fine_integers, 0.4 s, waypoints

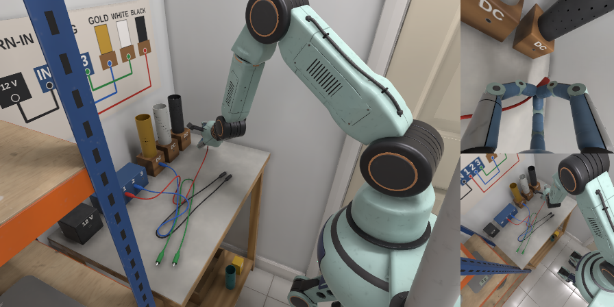R 560 -246 71, 65 -47 -60, -26 -88 40, 1, tips 0 -9 133, 5 3 130, -8 6 133. Base. Camera 92 530 627, 35 -74 -57, -91 -42 0
56038,-24625,7137,24397,-1245,10266,95,0,-892,13319,485,332,13047,-843,648,13336,0,0,0

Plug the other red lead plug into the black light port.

57057,-24707,5577,25582,2373,10798,0,0,258,12470,-617,-370,12196,609,-352,12086,-2,-2,0
